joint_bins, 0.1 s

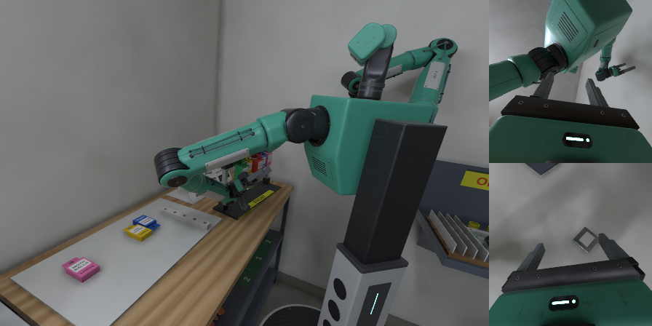R joints 155 34 -121 138 -69 114 -94, 362 -285 552, 25 -78 -57, 25 63 -74, 110. L joints -7 71 -46 117 -4 102 73, 201 280 295, -40 -61 68, 70 -69 -20, 65. Torso joints 794. Base. Camera -608 605 608, 91 -27 -31, -25 -96 9

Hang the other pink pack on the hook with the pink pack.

128 128 128 128 128 128 128 255 126 138 130 128 120 129 120 150 128 128 128 128
